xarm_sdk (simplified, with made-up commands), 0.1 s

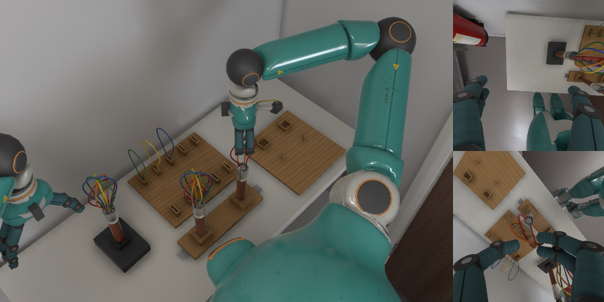R 351 -243 285, 2 -2 -100, -76 65 -3, 24, tips 0 -21 130, 12 20 130, -12 19 130. L 429 209 353, 2 1 -100, 0 -100 -1, 126, tips 0 75 145, 12 -74 147, -12 -74 147. Base. Camera -105 275 1155, 42 -43 -80, -72 -70 0
right.set_servo_cartesian([350.6, -243.2, 284.6, -178.3, -0.1, -130.7])
right.set_gripper_position(159)
right.move_thumb(0.0, -21.3, 130.0)
right.move_index(11.5, 19.6, 130.4)
right.move_middle(-11.5, 19.3, 130.2)
left.set_servo_cartesian([429.5, 208.9, 353.2, -179.5, -1.1, 0.0])
left.set_gripper_position(850)
left.move_thumb(0.0, 75.1, 145.4)
left.move_index(11.5, -74.0, 146.6)
left.move_middle(-11.5, -74.0, 146.6)
base.move(0.0, 0.0, 0.0)

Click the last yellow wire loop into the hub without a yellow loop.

right.set_servo_cartesian([352.7, -242.6, 305.6, -178.3, -0.1, -130.2])
right.set_gripper_position(163)
right.move_thumb(0.0, -21.6, 130.0)
right.move_index(11.5, 20.8, 130.7)
right.move_middle(-11.5, 20.4, 130.2)
left.set_servo_cartesian([430.1, 209.0, 351.8, -179.5, -0.9, 0.0])
base.move(-0.1, -0.2, 0.0)
